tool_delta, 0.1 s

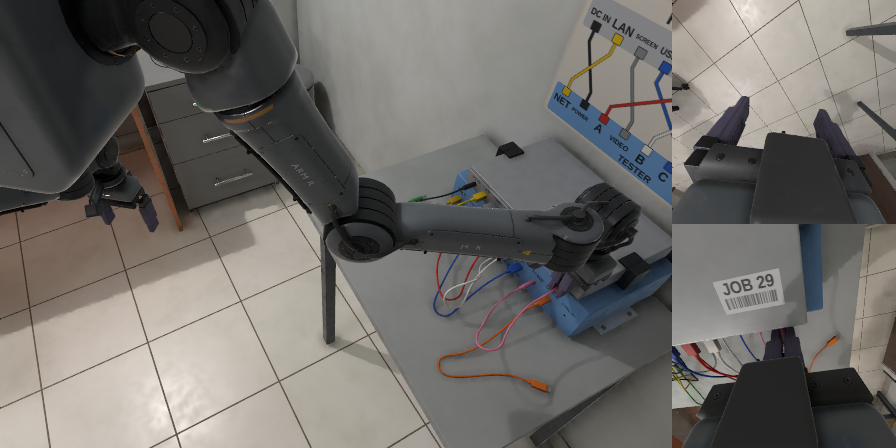R 407 702 444, 9 99 4, 44 0 -90, 8. L -447 784 659, 0 100 0, 98 0 -19, 94. Base. Camera 1604, 1 77 64, 100 -1 0

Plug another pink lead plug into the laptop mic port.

R513501495500503500493 L501502500500500500500 B500500500
